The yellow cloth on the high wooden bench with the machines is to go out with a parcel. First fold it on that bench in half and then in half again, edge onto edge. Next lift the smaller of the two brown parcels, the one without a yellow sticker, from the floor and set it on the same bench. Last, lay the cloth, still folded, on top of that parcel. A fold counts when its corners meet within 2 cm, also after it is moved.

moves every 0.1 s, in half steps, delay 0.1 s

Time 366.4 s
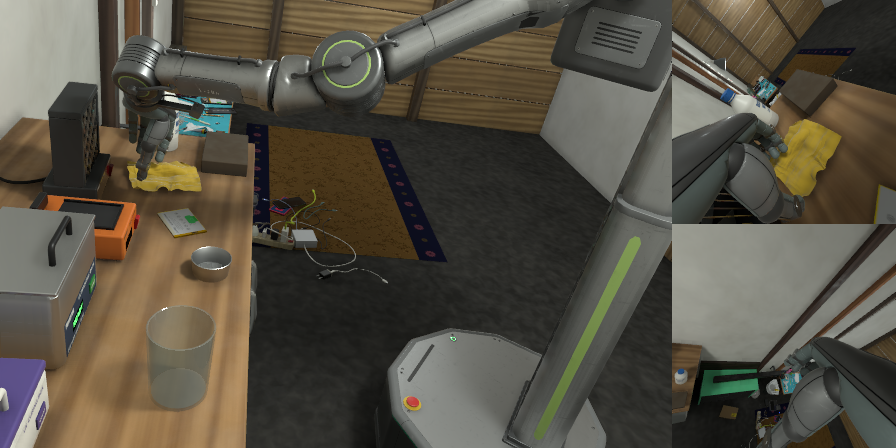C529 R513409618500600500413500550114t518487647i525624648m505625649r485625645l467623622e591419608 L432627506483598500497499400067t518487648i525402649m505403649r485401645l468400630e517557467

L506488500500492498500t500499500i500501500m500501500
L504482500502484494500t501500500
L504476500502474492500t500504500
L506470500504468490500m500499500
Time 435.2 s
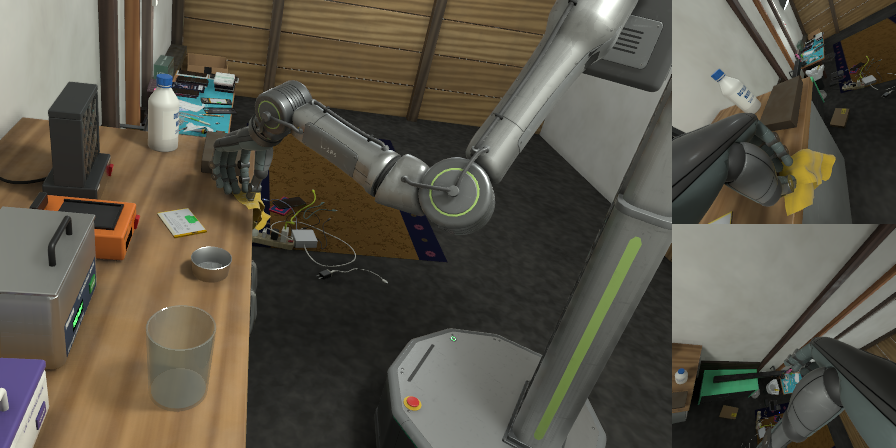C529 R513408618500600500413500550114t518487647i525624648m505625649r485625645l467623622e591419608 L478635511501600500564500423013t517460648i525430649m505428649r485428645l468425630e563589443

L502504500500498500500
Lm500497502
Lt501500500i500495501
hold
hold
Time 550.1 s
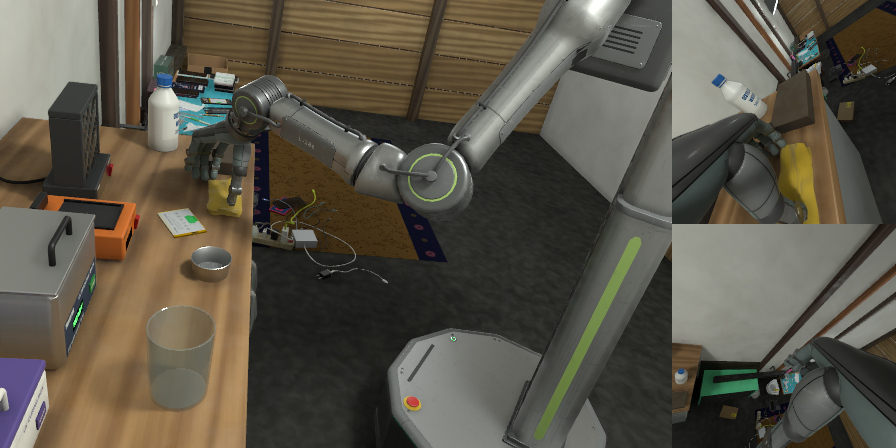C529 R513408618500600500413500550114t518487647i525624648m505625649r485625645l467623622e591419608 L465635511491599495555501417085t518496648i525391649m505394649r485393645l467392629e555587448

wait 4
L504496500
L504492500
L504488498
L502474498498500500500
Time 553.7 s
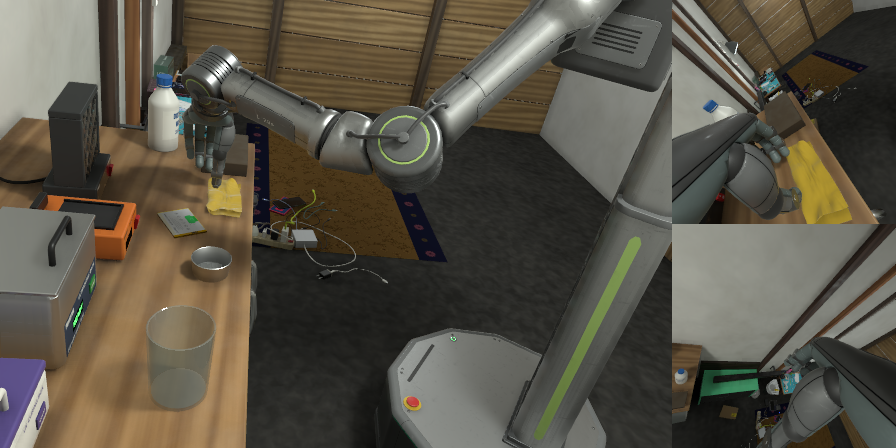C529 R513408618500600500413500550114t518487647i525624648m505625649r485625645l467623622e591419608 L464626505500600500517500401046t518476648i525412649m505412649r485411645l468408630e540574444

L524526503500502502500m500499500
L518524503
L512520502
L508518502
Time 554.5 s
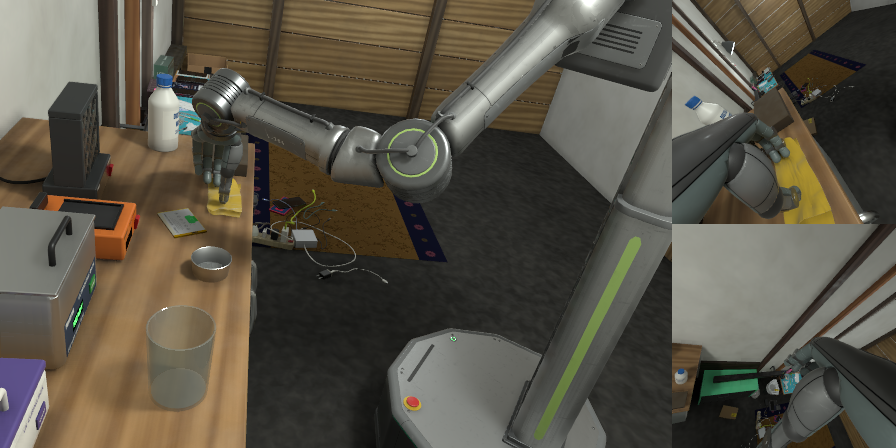C529 R513408618500600500413500550114t518487647i525624648m505625649r485625645l467623622e591419608 L468634506500600500516500401047t518477648i525412649m505412649r485411645l468408630e544579445

hold
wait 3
L502500502
L502502502
L502504500
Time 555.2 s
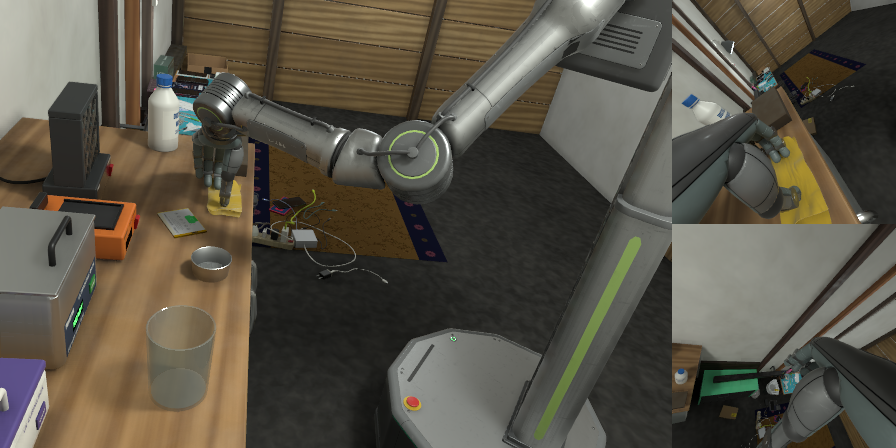C529 R513408618500600500413500550114t518487647i525624648m505625649r485625645l467623622e591419608 L468635506500600500516500401047t518477648i525412649m505412649r485411645l468408630e545579445

L502506500i500499500
hold
hold
Lt499500500i500498500
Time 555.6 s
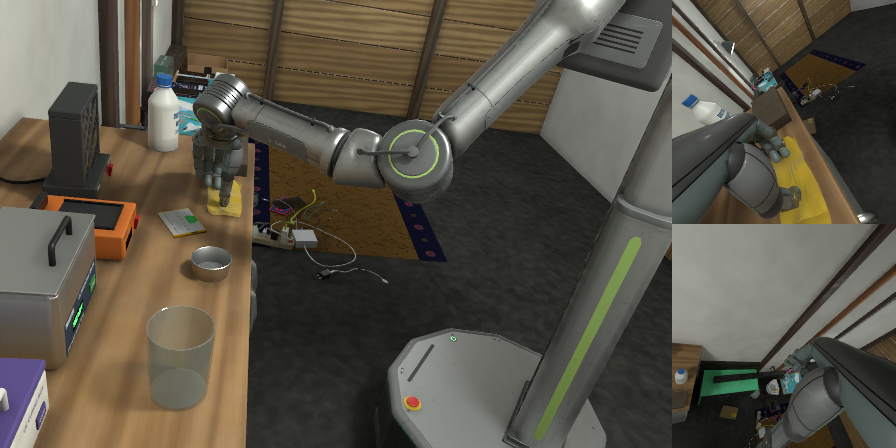C529 R513408618500600500413500550114t518487647i525624648m505625649r485625645l467623622e591419608 L468635506500600500516500401047t518477648i525413649m505412649r485411645l468408630e545579446

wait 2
Lt499499500i499500500m500501500r500502500l500501500
Lt500496500i500503500m500504500r500506500l500504500
Ll500504500
Lt500496500i500503500m500504500r500506500l500504500
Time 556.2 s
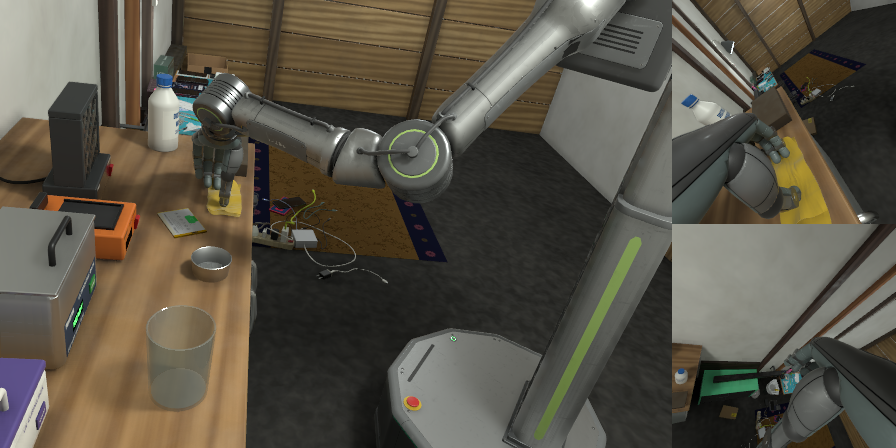C529 R513408618500600500413500550114t518487647i525624648m505625649r485625645l467623622e591419608 L468635506500600500516500401044t518476648i525414649m505414649r485415645l468411630e545579446

L504504498t500496500i500503500m500504500r500506500l500505500
Li500503500m500504500r500506500
Lt500496500i500503500m500504500r500506500l500505500
Lt500495500i500503500m500504500r500506500l500505500
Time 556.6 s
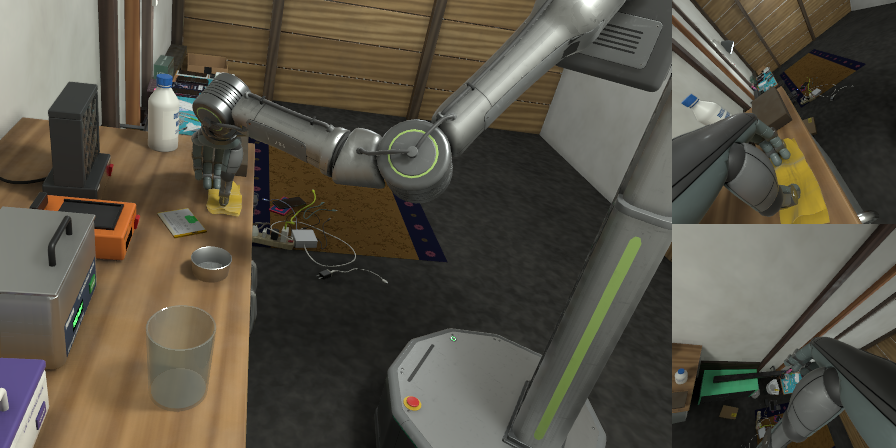C529 R513408618500600500413500550114t518487647i525624648m505625649r485625645l467623622e591419608 L468635506500600499516500401037t518473648i525417649m505419649r485422645l468416630e545579446

Li500503501m500504501r500506500l500505500
Lt500495500i500503501m500504501r500506500l500505500
Lt500495500i500504500m500505500r500506500l500505500
Lt500495500i500506500m500506500r500506500l500505500
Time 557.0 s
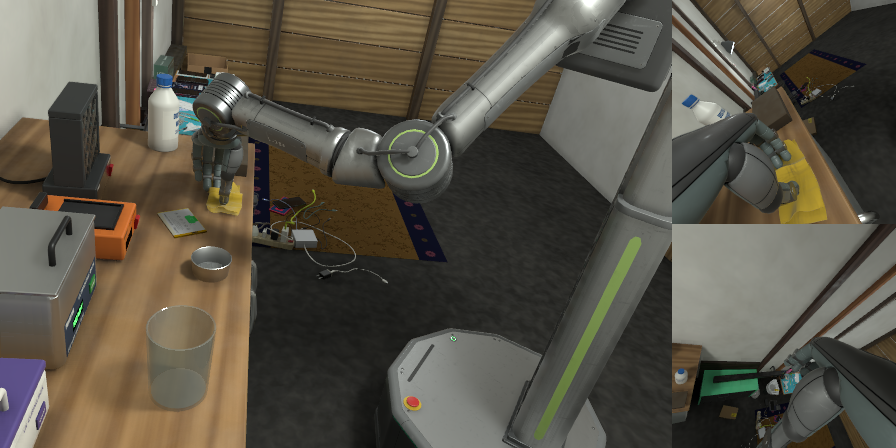C529 R513408618500600500413500550114t518487647i525624648m505625649r485625645l467623622e591419608 L468635506499600500516500401029t518469648i525420649m505424649r485430645l468422630e545579446

L504506498t500495500i500506500m500506500r500506500l500505500
Lt500494500i500505500m500505500r500506499l500505500
Lt500494500i500506500m500506500r500506499l500505500
Lt500494500i500506500m500506500r500506500l500505500
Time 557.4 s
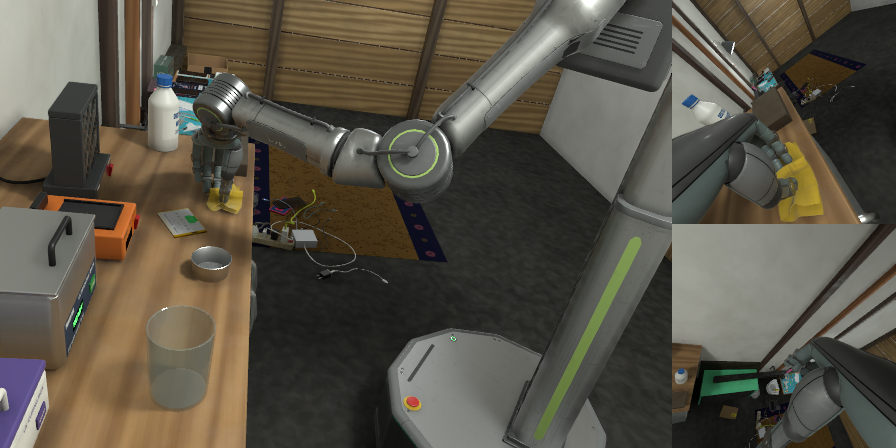C529 R513408618500600500413500550114t518487647i525624648m505625649r485625645l467623622e591419608 L468635506499600500516500401017t518463648i525426649m505431649r485437645l468429630e545579446

Lt500494500i500506500m500506500l500505500
L504504498t500494500i500506500m500506500l500505500
Lt500494500i500506500m500506500l500505500
Lt500493500i500506500m500506500l500505500
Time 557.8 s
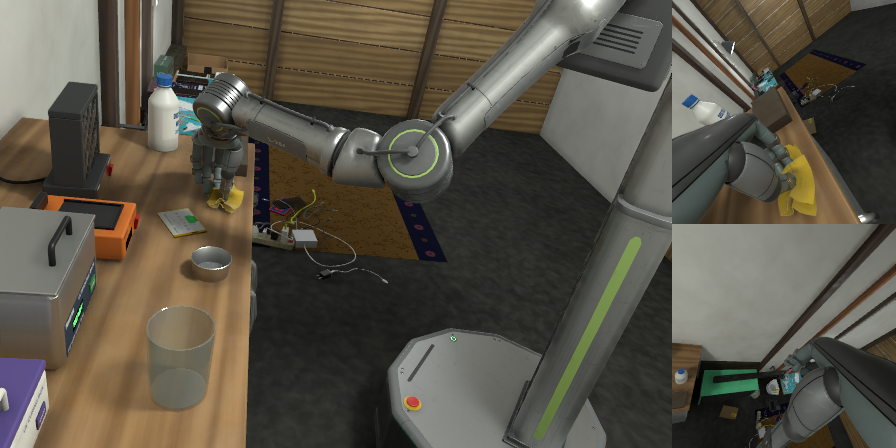C529 R513408618500600500413500550114t518487647i525624648m505625649r485625645l467623622e591419608 L468635506499600500516500401003t518457649i525434650m505438650r485442645l468435630e545579446

L504506498t500492499i500507499l500504500
Lt500496499i500508499m500502499
L504506498t501485495i499508497m500505497
Lt502475491i498513495m500508496
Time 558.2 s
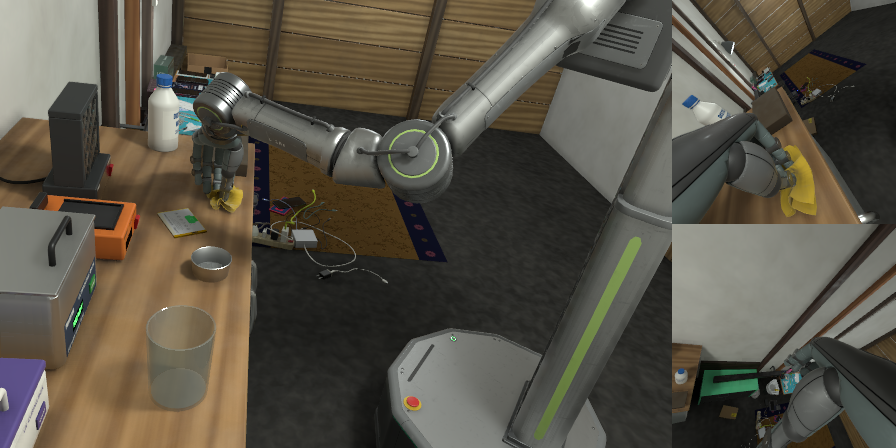C529 R513408618500600500413500550114t518487647i525624648m505625649r485625645l467623622e591419608 L468635506499600500516500401000t518457650i526438650m505440650r485442645l468440630e545579446

Lt503466486i498515493m501510495
hold
hold
hold
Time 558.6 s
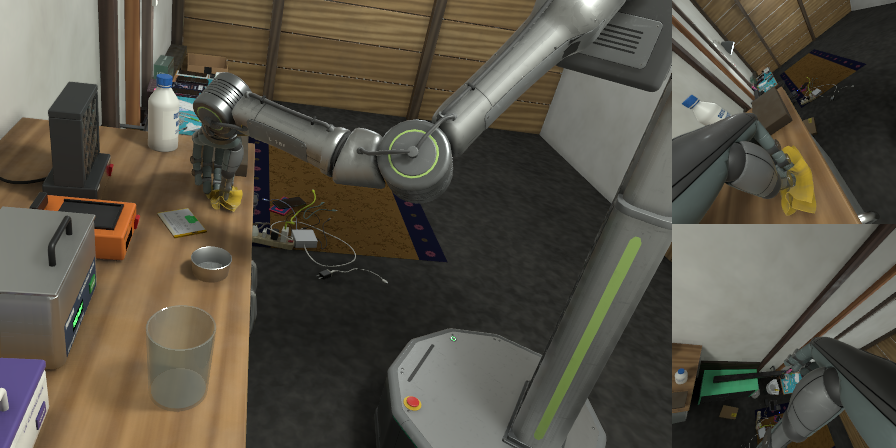C529 R513408618500600500413500550114t518487647i525624648m505625649r485625645l467623622e591419608 L468635506499600500516500401000t517456649i524439650m505440650r485442645l468440630e545579446

hold
L504480498500498498500
L502454498
L498428500498494498500
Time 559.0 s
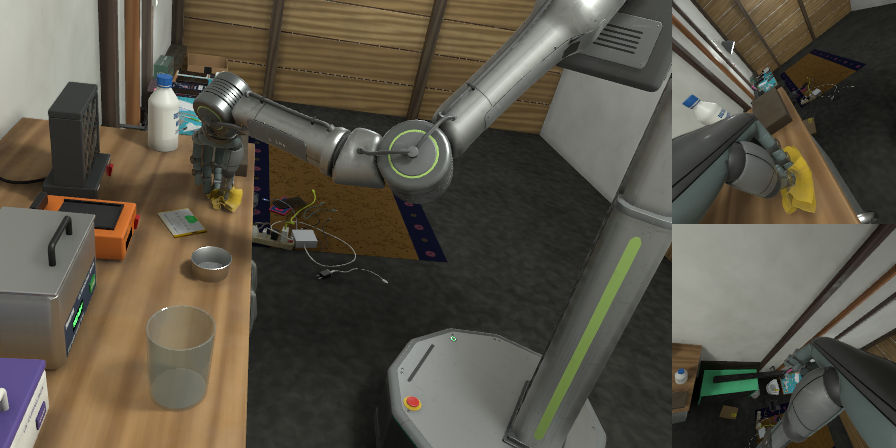C529 R513409618500600500413500550114t518487647i525624648m505625649r485625645l467623622e591419608 L468634506500600500517500401000t517456649i524439650m505440650r485442645l468440630e545579445

L494416500496488498500
L492416502494482498500
L490422500492478498500
L492446500494482498500
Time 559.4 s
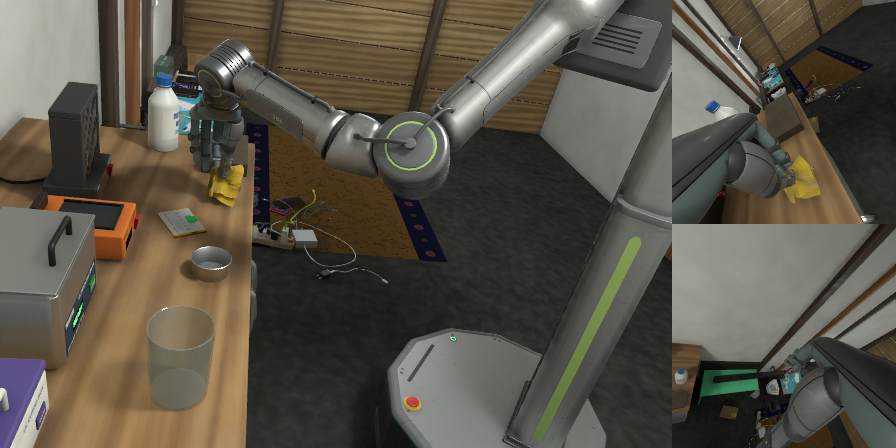C529 R513408618500600500413500550114t518487647i525624648m505625649r485625645l467623622e591419608 L467621505501600497524497403000t517456649i524439650m505440650r485442645l468440630e542575442

hold
L500490500
hold
hold
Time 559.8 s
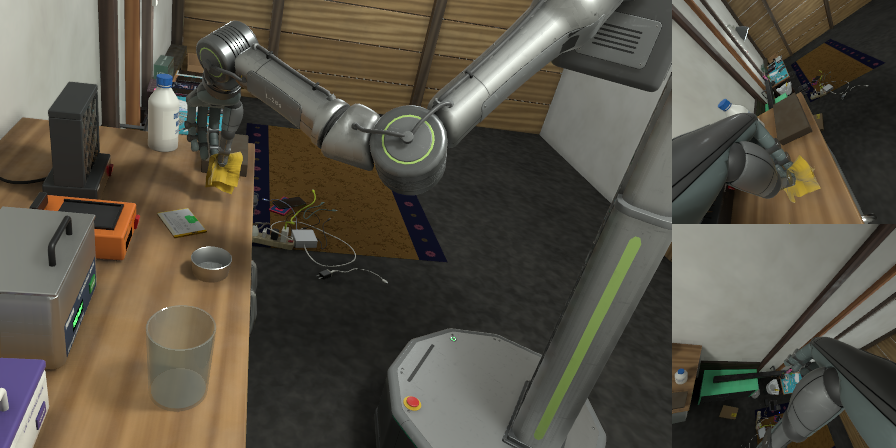C529 R513408618500600500413500550114t518487647i525624648m505625649r485625645l467623622e591419608 L466616505502600495530495405000t517456649i524439650m505440650r485442645l468440630e541573441

hold
hold
hold
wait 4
L508498504496490496500
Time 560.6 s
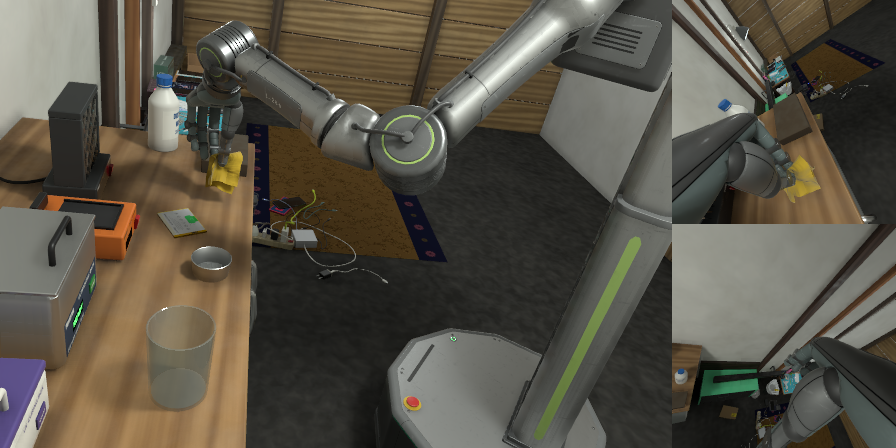C529 R513408618500600500413500550114t518487647i525624648m505625649r485625645l467623622e591419608 L466616505502600495530495405000t517456649i524439650m505440650r485442645l468440630e540573441

L512500506494480492500
L516500508490468490500
L520500509490464488500
L522502509488460486500
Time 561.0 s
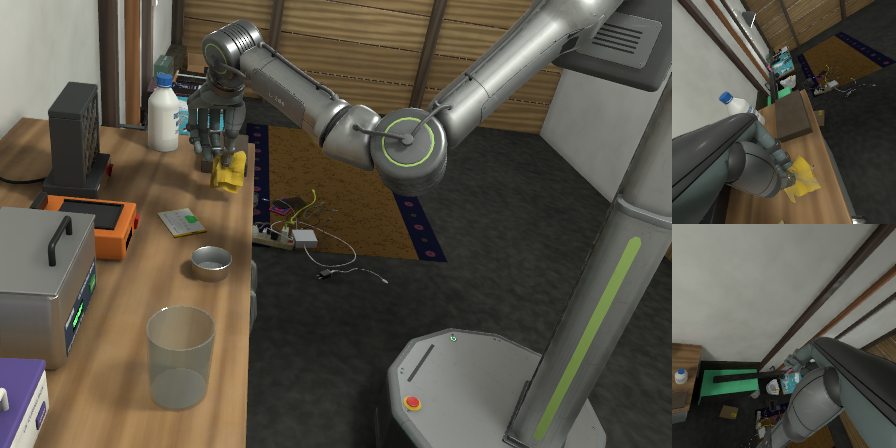C529 R513408618500600500413500550114t518487647i525624648m505625649r485625645l467623622e591419608 L467616506508599492541490409000t517456649i524439650m505440651r485442645l468440630e541574442

L522502509488460486500
L522502509488460486500
L522502509488460486500
L522502511488460486500
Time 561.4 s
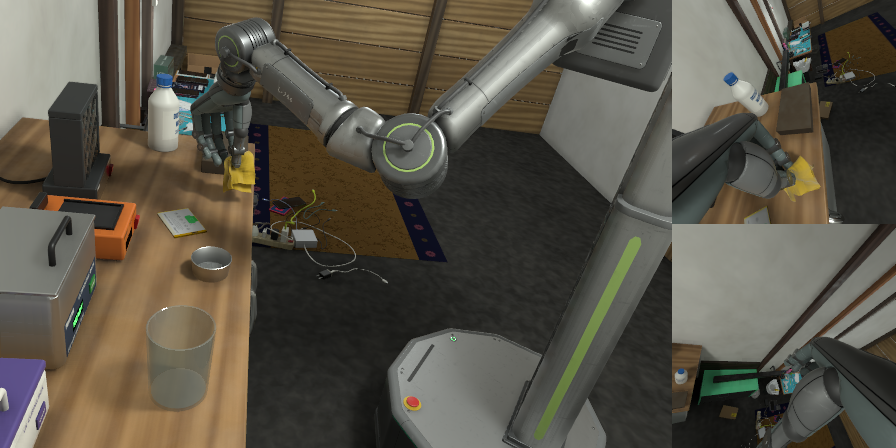C529 R513408618500600500413500550114t518487647i525624648m505625649r485625645l467623622e591419608 L471617507519598489560480422000t517456649i524439650m505440651r485442645l468440630e542577445

L522502511488460486500
L522502509488458486500
L522502509488458486500
L522502507488460486500
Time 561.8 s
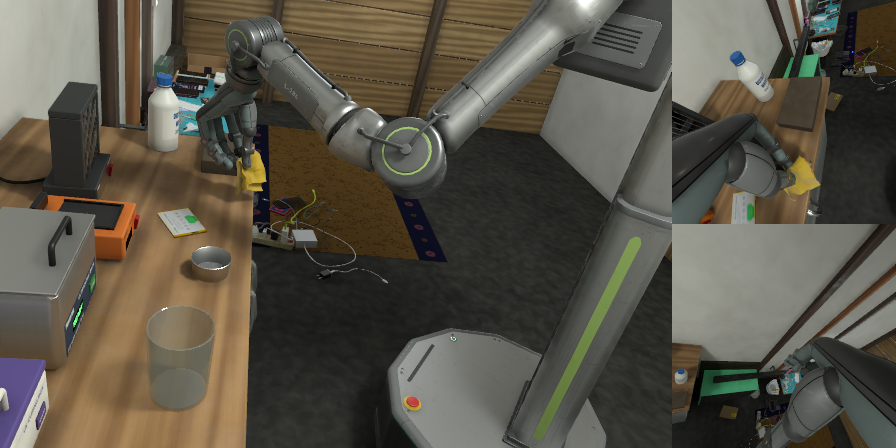C529 R513408618500600500413500550114t518487647i525624648m505625649r485625645l467623622e591419608 L475618509530595489574470441000t517455649i524439650m505440651r485442645l468440630e543580449

L522502507488460486500
L522504507488460484500
L522504507488460484500
L522504509488460484500
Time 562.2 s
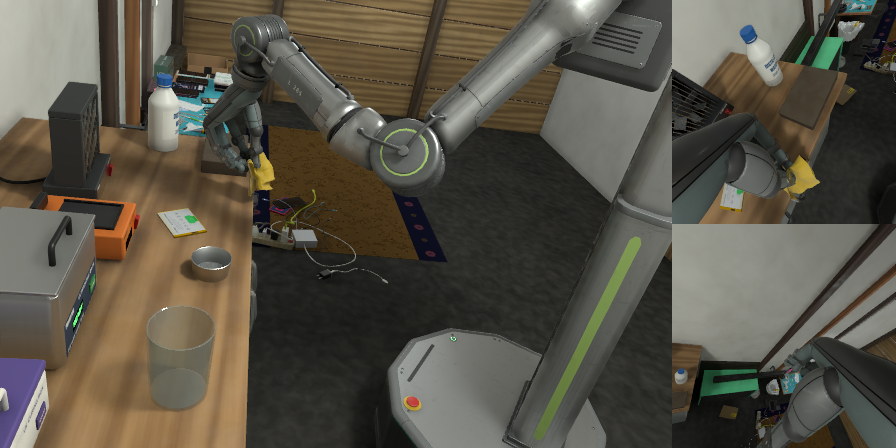C529 R513408618500600500413500550114t518487647i525624648m505625649r485625645l467623622e591419608 L479619510541591492583459462000t518455649i524439650m505440651r485442645l468440630e544582454

L522502509488460486500
L522502507488460486500
L522502507488460486500
L522504505488462486500
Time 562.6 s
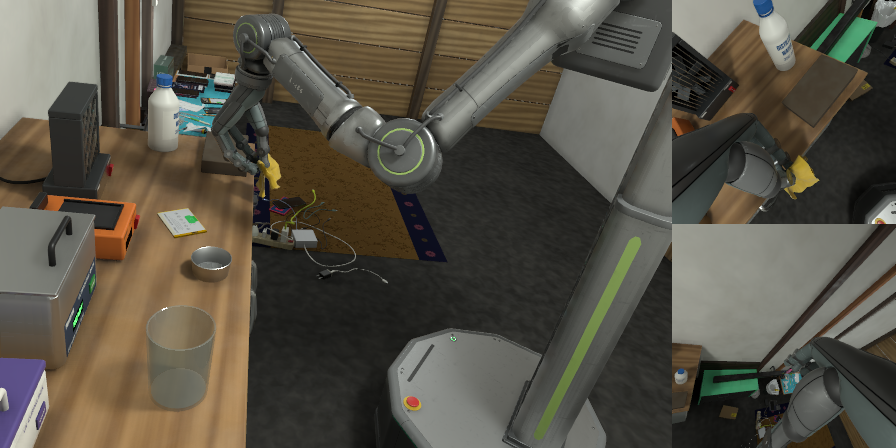C529 R513408618500600500413500550114t518487647i525624648m505625649r485625645l467623622e591419608 L483619511550586497585450485000t518455649i524439650m505439651r485442645l468440630e543583459

L520502505490466488500
L514502504494476492500
hold
L504498502498496498500
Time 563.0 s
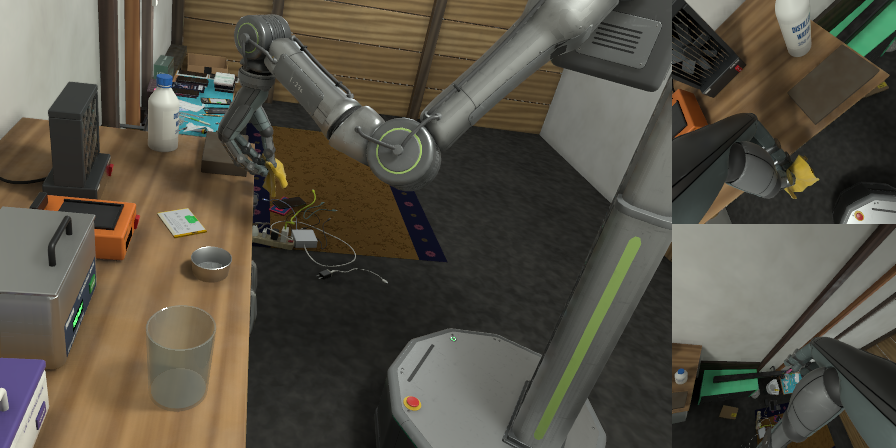C529 R513408618500600500413500550114t518487647i525624648m505625649r485625645l467623622e591419608 L485620512556583503583444504000t518455649i524438650m505439651r485442645l468440630e544584462

hold
L502496500
hold
hold
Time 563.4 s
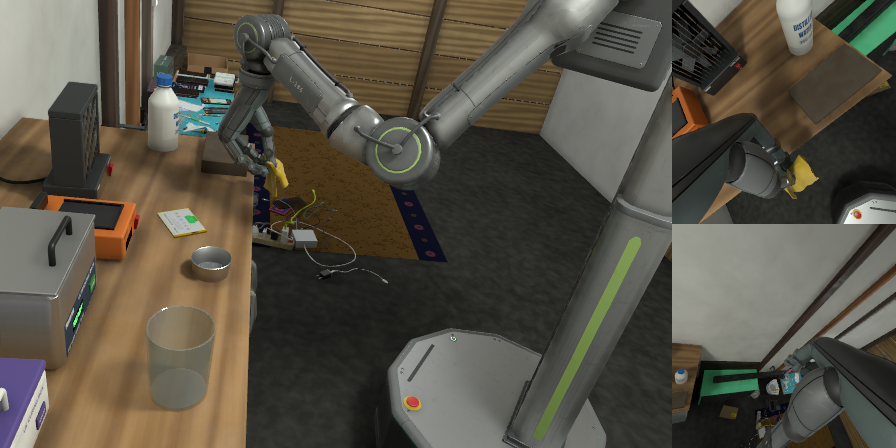C529 R513408618500600500413500550114t518487647i525624648m505625649r485625645l467623622e591419608 L486620512557582503582443505000t518455649i524438650m505439651r485442645l468440630e543584463

hold
L518518501500500490500
L530538501501500480500
L530556501503498476500
L516560500503498480500
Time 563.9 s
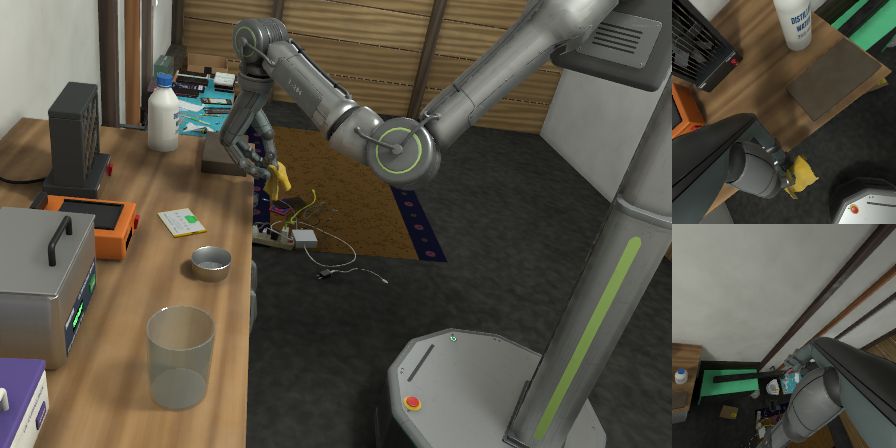C529 R513408618500600500413500550114t518487647i525624648m505625649r485625645l467623622e591419608 L488623512561580503579439504000t518455649i524438650m505439651r485442645l468440630e544584464

L486550500502500488500
L458534499500500494500
L436516498
L430508496
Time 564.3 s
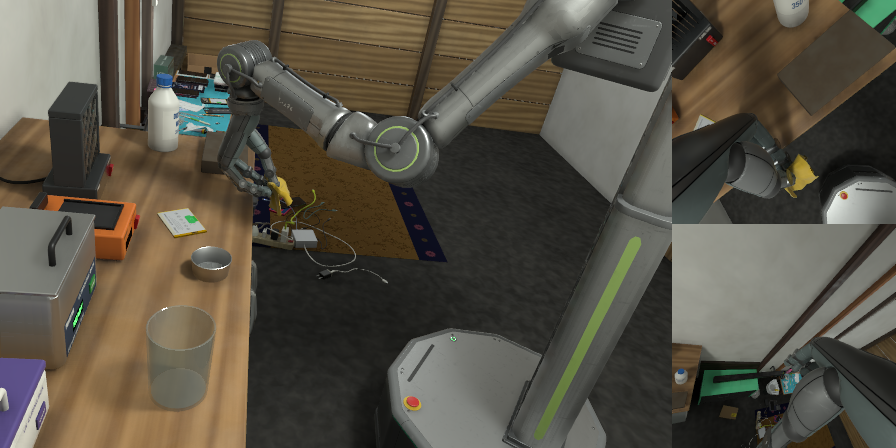C529 R513408618500600500413500550114t518487647i525624648m505625649r485625645l467623622e591419608 L487632512568573504573432504000t518455649i524438650m505439651r485442645l468440630e542584467

L428502496
L428500496
L428498496
L428498496
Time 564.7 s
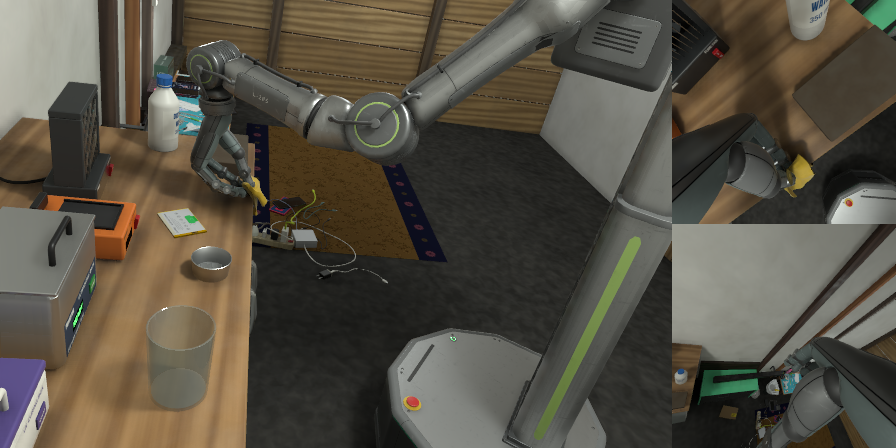C529 R513408618500600500413500550114t518487647i525624648m505625649r485625645l467623622e591419608 L474633512569573504572431504000t518455649i524438650m505439651r485442645l468440630e533577471

L432498496
L440498496
L460496497
L482496499
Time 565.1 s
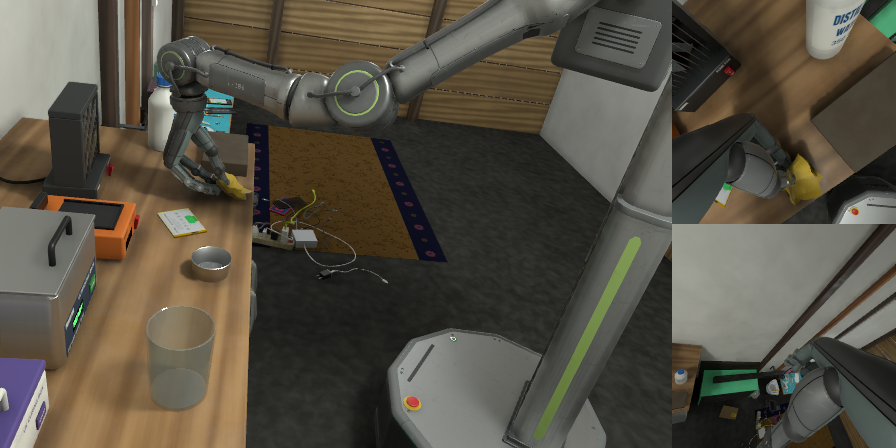C529 R513408618500600500413500550114t518487647i525624648m505625649r485625645l467623622e591419608 L462634511569573504572431504000t518455649i524438650m505439651r485442645l468440630e524568478

hold
hold
hold
hold
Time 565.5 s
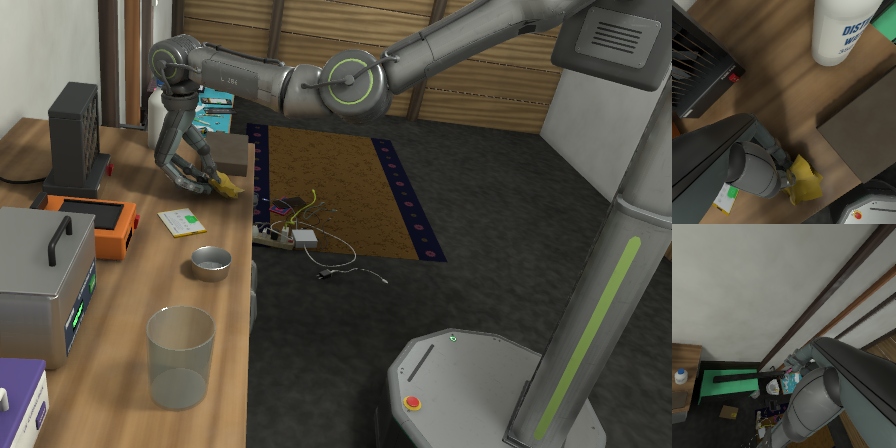C529 R513408618500600500413500550114t518487647i525624648m505625649r485625645l467623622e591419608 L459633511568573504573432504000t518455649i524438650m505439651r485442645l468440630e522566479

L510472502500502502500
L516446502500506502500
L522428503502516508500
L524428505502528512500
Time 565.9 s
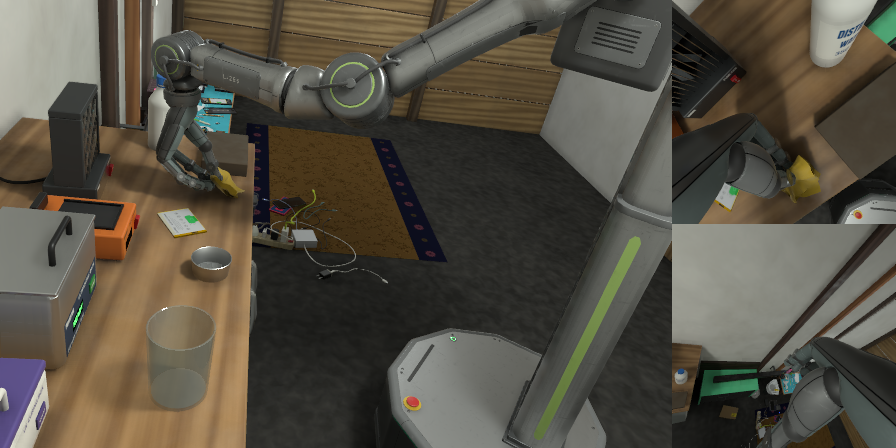C529 R513409618500600500413500550114t518487647i525624648m505625649r485625645l467623622e591419608 L460630511567574503574432503000t518455649i524438650m505439651r485442645l468440630e523567477

L522442505502536514500
L518456509502540514500
L514470508502540512500
L512480512502542508500
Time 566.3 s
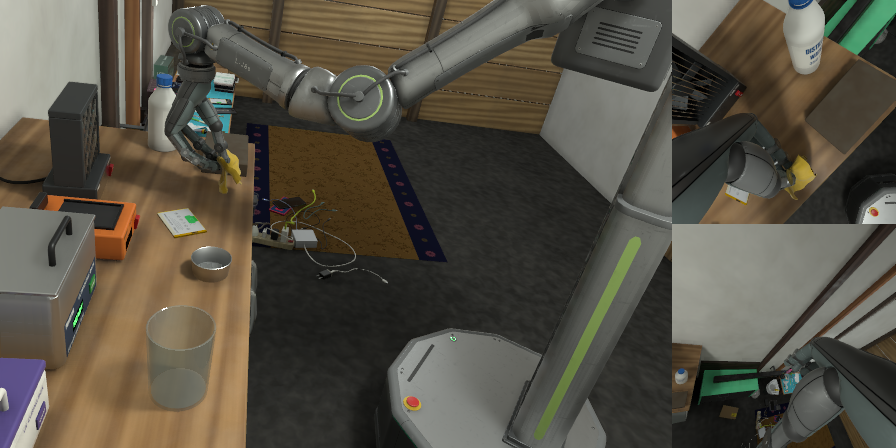C529 R513408618500600500413500550114t518487647i525624648m505625649r485625645l467623622e591419608 L463620511561579492578439489000t518455649i524438650m505439651r485442645l468440630e526570473

L508486512500544504500
L506492514498544502500
L504494514498544500500
L504498516498544500500
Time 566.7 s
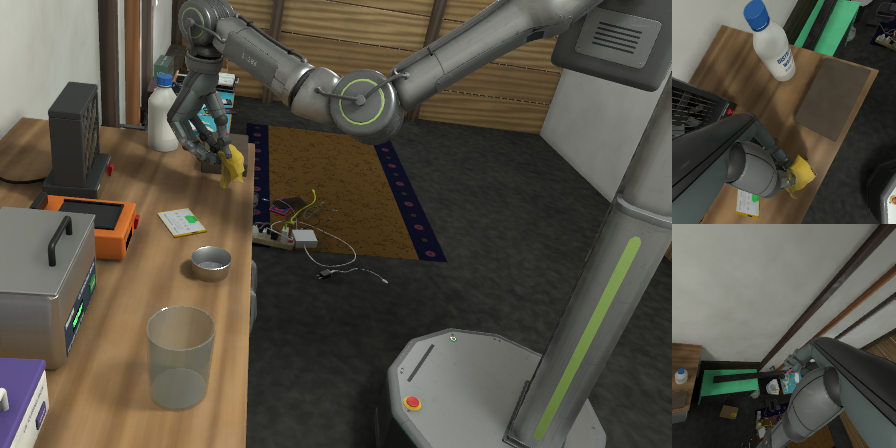C529 R513408618500600500413500550114t518487647i525624648m505625649r485625645l467623622e591419608 L464618512554581478575442469000t518455649i524438650m505439651r485442645l468440630e527571474

L504498516500544498500
L506498516498544498500
L506498514498544498500
L506498514498544500500
